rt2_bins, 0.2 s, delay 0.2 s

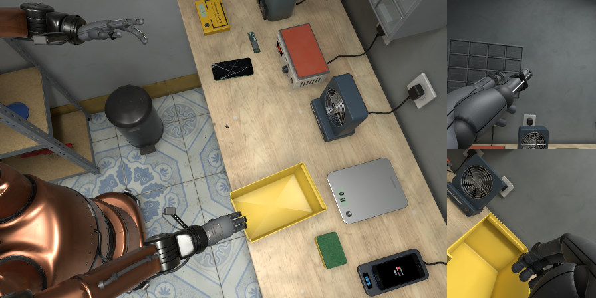R 620 -114 1048, 40 11 -91, 91 3 40, 32, tips 13 18 104, 18 62 105, 3 62 105, -10 62 102. L 479 290 1269, 45 -80 -39, -86 -28 -44, 22, tips 57 -74 73, 29 -122 79, 4 -94 107, -15 -87 103. Camera 580 -173 1900, 8 28 -96, 96 -27 0

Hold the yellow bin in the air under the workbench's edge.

0 130 129 125 124 129 131 155 128 128 128 128 128 128 128 128 128 128 128 128 128 128 128 128 128 128 210 128 128 128 128 128 128 128 132 128 129 133 128
